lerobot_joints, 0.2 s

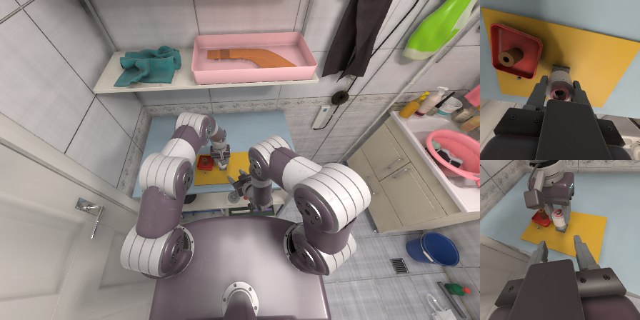R joints -31 23 80 88 0 -69 1, 389 11 964, 73 44 -52, 52 -86 -1, 54. L joints -13 60 26 64 0 30 15, 514 85 891, 0 0 -100, 5 -100 0, 48. Torso joints 854. Base. Camera 12 -1 1715, 53 -1 -85, -2 -100 0
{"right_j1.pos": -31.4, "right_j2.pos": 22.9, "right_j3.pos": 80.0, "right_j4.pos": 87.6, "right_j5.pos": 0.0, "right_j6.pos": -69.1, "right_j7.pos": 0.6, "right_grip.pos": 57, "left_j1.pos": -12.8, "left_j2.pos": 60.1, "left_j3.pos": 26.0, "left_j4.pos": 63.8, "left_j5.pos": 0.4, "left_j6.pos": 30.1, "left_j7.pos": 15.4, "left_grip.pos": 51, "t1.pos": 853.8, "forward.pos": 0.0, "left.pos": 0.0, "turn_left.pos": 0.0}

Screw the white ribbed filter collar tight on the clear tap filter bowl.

{"right_j1.pos": -31.4, "right_j2.pos": 22.9, "right_j3.pos": 80.0, "right_j4.pos": 87.6, "right_j5.pos": 0.0, "right_j6.pos": -69.0, "right_j7.pos": 0.6, "right_grip.pos": 57, "left_j1.pos": -12.9, "left_j2.pos": 60.1, "left_j3.pos": 26.2, "left_j4.pos": 63.7, "left_j5.pos": 0.3, "left_j6.pos": 30.2, "left_j7.pos": -11.5, "left_grip.pos": 40, "t1.pos": 853.7, "forward.pos": 0.0, "left.pos": -0.1, "turn_left.pos": 0.0}
